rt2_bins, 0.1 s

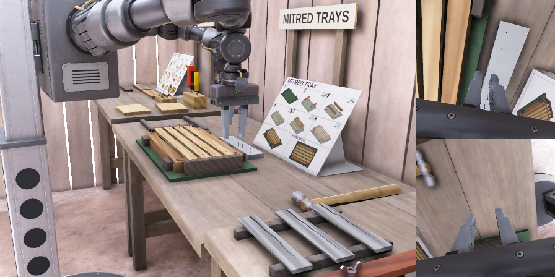R 344 -431 187, 0 0 -100, -99 16 0, 32. L 590 13 102, -1 0 -100, 99 -11 -1, 13. Base. Camera -176 -1259 434, 46 85 -26, 88 -47 0

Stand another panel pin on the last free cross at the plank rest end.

0 128 128 128 128 128 128 181 131 126 121 128 128 128 225 128 128 128
